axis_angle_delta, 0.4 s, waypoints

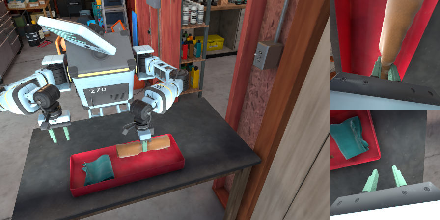R 515 -228 149, 0 -1 -100, 2 -100 1, 40. L 595 109 67, 0 0 -100, -100 1 0, 17. Base. Camera 1329 -24 782, -78 25 -57, 31 95 0

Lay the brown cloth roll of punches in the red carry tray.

right position: 0.0 0.0 0.0
left position: 3.2 0.1 -3.4; rotation: -0.79 -0.61 0.04 0.3; gripper: 1.3
base: 0.0 0.0 0.0
